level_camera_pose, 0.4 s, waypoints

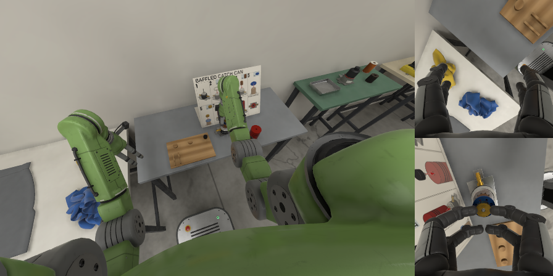R 93 654 527, 0 100 0, 10 0 -99, 19, tips 18 -17 131, 18 17 130, -18 10 128, -18 -9 128. L -359 550 288, -10 97 24, 81 22 -54, 126, tips 18 74 147, 18 -74 147, -18 -74 147, -18 74 147. Base. Head -17 57. Camera 746, 0 84 54, 100 0 0
R523663382500600500510500401019t500500500i500500500m500500500r500500500 L410638322490597524581522446126t500500500i500500500m500500500r500500500 B500500500 E500500

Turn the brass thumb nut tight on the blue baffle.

R525664385500600499423500437003t500506497i500496498
